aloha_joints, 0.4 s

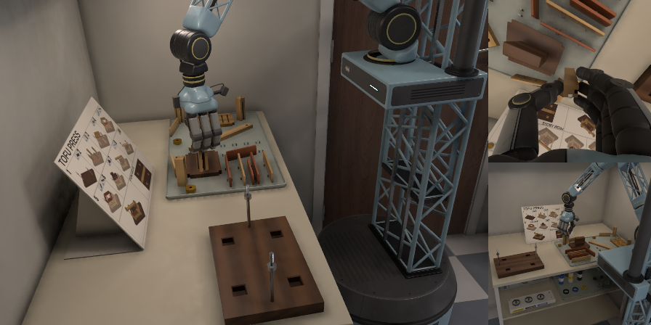R joints 5 41 24 104 -25 40 -76, 701 152 146, 0 0 -100, -33 94 0, 22, tips 0 -22 175, 30 20 178, 0 23 178, -30 20 178. Torso joints 580. Camera 752 1290 687, -13 -87 -48, -98 18 -4
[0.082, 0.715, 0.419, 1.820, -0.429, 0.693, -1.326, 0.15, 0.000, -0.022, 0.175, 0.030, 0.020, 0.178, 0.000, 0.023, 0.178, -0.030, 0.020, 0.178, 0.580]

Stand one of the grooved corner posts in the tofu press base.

[-0.060, 0.664, 0.414, 1.907, -0.420, 0.651, -1.157, 0.05, 0.000, -0.020, 0.175, 0.030, 0.020, 0.178, 0.000, 0.020, 0.177, -0.030, 0.020, 0.178, 0.580]
